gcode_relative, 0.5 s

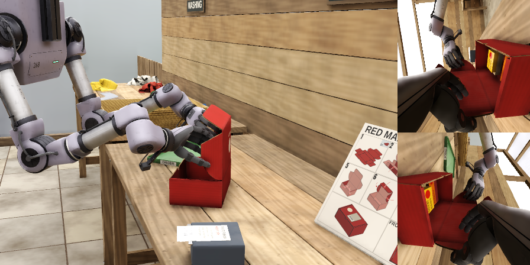R 624 -121 152, 84 23 -49, -12 96 24, 45, tips 14 7 124, 22 66 126, 5 67 125, -13 68 122, -34 74 110. L 618 103 152, 85 -18 -49, 7 97 -24, 45, tips 15 -8 124, 22 -67 125, 5 -69 125, -13 -68 122, -33 -71 109. Base. Camera 837 -1385 523, -18 96 -23, 98 19 1

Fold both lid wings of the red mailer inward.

T1 G91 G1 X-2.1 Y3.0 Z0.1 A-1.0 B0.6 C0.1 S32.3
T1 M100 (index) -0.9 -10.3 -0.8
T1 M100 (middle) 0.0 -7.8 0.1
T1 M100 (ring) 0.7 -7.8 0.0
T1 M100 (little) 0.9 -5.3 0.0
T2 G91 G1 X-0.9 Y-2.9 Z-0.3 A1.1 B0.5 C-0.1 S34.6
T2 M100 (index) -1.7 7.7 0.1
T2 M100 (middle) 0.0 6.4 0.0
T2 M100 (ring) 0.7 8.8 0.0
T2 M100 (little) 1.5 8.2 0.0
